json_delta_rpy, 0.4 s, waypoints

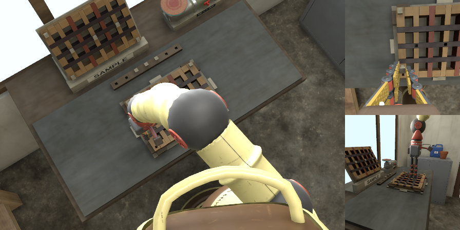R 415 283 127, 1 1 -100, 41 -91 -1, 13. Camera 73 235 1479, 28 -3 -96, -15 -99 -1

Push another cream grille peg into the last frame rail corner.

{"arm": {"position": {"x": -39.5, "y": -17.2, "z": -13.1}, "rotation": {"roll": 0.0, "pitch": 0.7, "yaw": 0.1}, "grip": 0.00}}
